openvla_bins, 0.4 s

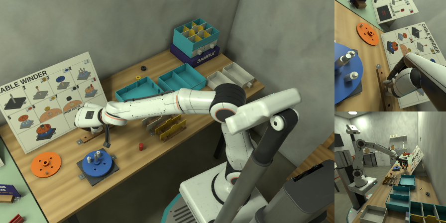R -333 80 1323, -6 32 94, -98 -22 1, 0, tips 21 52 176, 23 81 178, 9 61 97, -14 57 86, -30 58 78. Base. Camera 1913, 7 -64 -77

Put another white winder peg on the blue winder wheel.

130 124 117 128 127 127 0 128 128 128 128 128 128 128 129 123 127 129 125 128 129 125 128 128 128
